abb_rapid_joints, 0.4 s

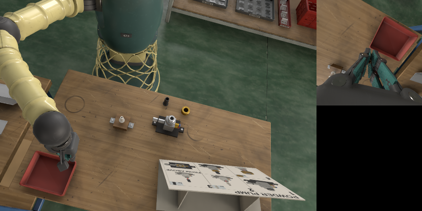R joints 111 26 85 65 106 102 -136, 901 -142 147, 0 1 -100, -7 -100 -1, 6. Torso joints 411. Base. Camera 1119 47 964, -45 12 -88, -1 99 14
MoveAbsJ [111.4,26.0,84.6,65.4,106.3,101.7,-135.6], vmax, fine, tool0;
g_MoveTo 6.2;
Set_torso [410.7];
Set_base [0.0,0.0,0.0];

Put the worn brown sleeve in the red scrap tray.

MoveAbsJ [109.8,28.1,83.0,59.6,103.7,100.7,-145.1], vmax, fine, tool0;
g_MoveTo 0.0;
Set_base [-0.1,0.0,0.0];
